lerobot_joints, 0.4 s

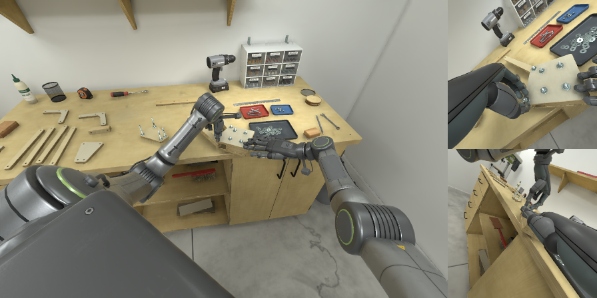R joints 64 -14 23 63 -67 -87, 682 243 910, -3 39 -92, -9 92 39, 27, tips 66 123 89, 30 164 123, 5 172 131, -20 166 123, -47 145 104. L joints 23 34 109 11 -103 45, 641 464 980, 1 -1 -100, -80 -60 0, 17, tips 18 -38 148, 28 -72 149, 8 -73 149, -12 -48 78, -26 -47 71. Torso joints 812. Camera 122 51 1545, 58 42 -70, 59 -81 0
{"right_j1.pos": 63.7, "right_j2.pos": -14.1, "right_j3.pos": 22.5, "right_j4.pos": 62.7, "right_j5.pos": -66.7, "right_j6.pos": -87.1, "right_grip.pos": 24, "right_thumb_x.pos": 66.4, "right_thumb_y.pos": 123.1, "right_thumb_z.pos": 89.0, "right_index_x.pos": 30.0, "right_index_y.pos": 164.2, "right_index_z.pos": 123.2, "right_middle_x.pos": 5.2, "right_middle_y.pos": 172.2, "right_middle_z.pos": 131.2, "right_ring_x.pos": -19.8, "right_ring_y.pos": 165.9, "right_ring_z.pos": 122.9, "right_little_x.pos": -47.1, "right_little_y.pos": 144.7, "right_little_z.pos": 103.7, "left_j1.pos": 23.3, "left_j2.pos": 33.6, "left_j3.pos": 109.4, "left_j4.pos": 10.7, "left_j5.pos": -102.9, "left_j6.pos": 44.6, "left_grip.pos": 15, "left_thumb_x.pos": 18.2, "left_thumb_y.pos": -38.4, "left_thumb_z.pos": 148.3, "left_index_x.pos": 27.8, "left_index_y.pos": -72.5, "left_index_z.pos": 148.8, "left_middle_x.pos": 7.7, "left_middle_y.pos": -73.3, "left_middle_z.pos": 148.7, "left_ring_x.pos": -11.7, "left_ring_y.pos": -47.9, "left_ring_z.pos": 78.2, "left_little_x.pos": -25.7, "left_little_y.pos": -46.9, "left_little_z.pos": 71.3, "t1.pos": 812.2}

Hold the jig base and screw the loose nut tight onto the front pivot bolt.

{"right_j1.pos": 64.4, "right_j2.pos": -14.4, "right_j3.pos": 21.5, "right_j4.pos": 61.4, "right_j5.pos": -66.4, "right_j6.pos": -86.4, "right_grip.pos": 20, "right_thumb_x.pos": 66.4, "right_thumb_y.pos": 123.1, "right_thumb_z.pos": 89.1, "right_index_x.pos": 30.3, "right_index_y.pos": 165.0, "right_index_z.pos": 122.3, "right_middle_x.pos": 5.4, "right_middle_y.pos": 164.3, "right_middle_z.pos": 137.1, "right_ring_x.pos": -19.5, "right_ring_y.pos": 165.6, "right_ring_z.pos": 122.9, "right_little_x.pos": -47.2, "right_little_y.pos": 145.0, "right_little_z.pos": 103.9, "left_j1.pos": 26.3, "left_j2.pos": 28.0, "left_j3.pos": 107.0, "left_j4.pos": -3.0, "left_j5.pos": -111.6, "left_j6.pos": 52.8, "left_grip.pos": 15, "left_thumb_x.pos": 18.4, "left_thumb_y.pos": -38.8, "left_thumb_z.pos": 148.2, "left_index_x.pos": 27.8, "left_index_y.pos": -72.7, "left_index_z.pos": 148.9, "left_middle_x.pos": 7.9, "left_middle_y.pos": -72.6, "left_middle_z.pos": 148.8, "left_ring_x.pos": -11.7, "left_ring_y.pos": -47.6, "left_ring_z.pos": 77.9, "left_little_x.pos": -25.5, "left_little_y.pos": -46.9, "left_little_z.pos": 71.3, "t1.pos": 811.9}
